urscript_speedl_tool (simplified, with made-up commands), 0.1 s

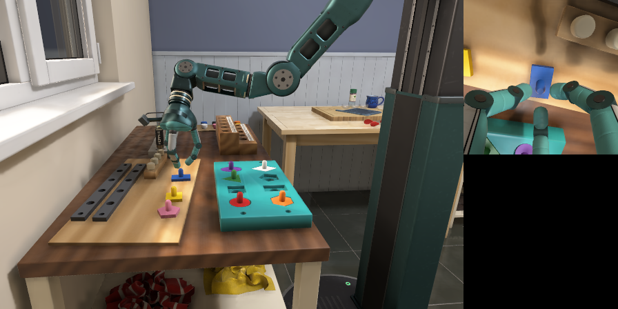R -143 290 840, -1 100 0, 24 0 97, 26, tips 0 -21 153, 18 11 152, -18 11 153. Base. Camera 1154, 0 31 95, 100 -1 0

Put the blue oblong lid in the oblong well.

speedl(in_tool([0.000, 0.000, 0.040, -0.04, -0.03, 0.00]), a=5)
rq_move(210)
set_thumb([0.000, 0.000, 0.000])
set_index([0.000, 0.000, 0.000])
set_middle([0.000, 0.000, 0.000])
set_base([0.000, 0.000, 0.00])
